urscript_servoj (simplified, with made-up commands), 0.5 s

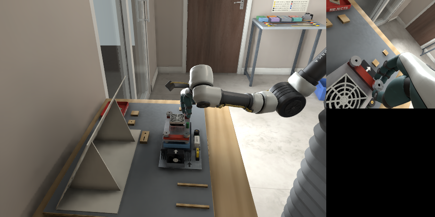R joints 25 8 81 -30 -103 81, 475 -396 953, 0 0 -100, -3 -100 0, 18, tips 13 29 125, 24 63 126, 6 62 125, -10 42 56, -22 42 51. Torso joints 453. Base. Camera 728 378 1466, -17 -84 -52, -98 21 -2
servoj([0.4302, 0.1475, 1.4115, -0.5230, -1.7928, 1.4094])
rq_move(206)
set_thumb([0.013, 0.029, 0.125])
set_index([0.024, 0.063, 0.126])
set_middle([0.006, 0.062, 0.125])
set_ring([-0.010, 0.042, 0.056])
set_little([-0.022, 0.042, 0.051])
set_torso([0.453])
set_base([0.000, 0.000, 0.0000])

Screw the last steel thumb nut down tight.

servoj([0.1561, 0.3918, 1.7888, 0.0362, -1.4006, 0.6168])
rq_move(194)
set_thumb([0.013, 0.027, 0.125])
set_index([0.023, 0.066, 0.126])
set_middle([0.006, 0.065, 0.125])
set_ring([-0.010, 0.041, 0.058])
set_little([-0.021, 0.042, 0.051])
set_base([0.000, 0.000, -0.0002])
